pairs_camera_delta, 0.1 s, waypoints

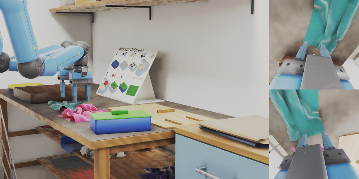R -238 44 1959, 0 99 13, 88 -6 47, 51. L -318 24 2118, 0 99 13, -88 6 -47, 47. Base. Camera 344, -1 -99 -13

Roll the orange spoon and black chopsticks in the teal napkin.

R: position x=+6 y=+20 z=+4 rotation rx=+0.0 ry=+0.2 rz=-0.3 | L: position x=+5 y=+20 z=+5 rotation rx=-0.1 ry=+0.2 rz=-0.3 | base forward=+0 left=+0 turn_left=+0.0
